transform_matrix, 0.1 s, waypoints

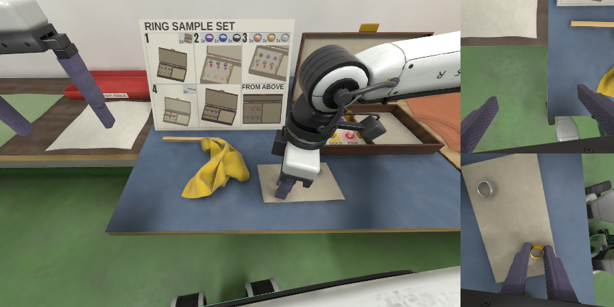R 331 -162 19, 0 0 -100, -90 44 0, 22. L 431 241 181, 0 0 -100, 0 -100 0, 128. Base. Head -9 49. Camera 147 -12 375, 65 -10 -75, -15 -99 0
right matrix: -0.444 -0.896 0.002 0.331 -0.896 0.444 -0.004 -0.162 0.002 -0.004 -1.000 0.019; gripper: 0.022
left matrix: 1.000 0.000 0.000 0.431 0.000 -1.000 -0.001 0.241 0.000 0.001 -1.000 0.181; gripper: 0.128
base: 0.000 0.000 0.000
head: -0.150 0.850

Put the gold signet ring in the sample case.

right matrix: -0.444 -0.896 0.002 0.339 -0.896 0.444 -0.003 -0.173 0.002 -0.003 -1.000 0.071; gripper: 0.018
left matrix: 1.000 0.000 0.000 0.431 0.000 -1.000 -0.001 0.241 0.000 0.001 -1.000 0.180
head: -0.154 0.847
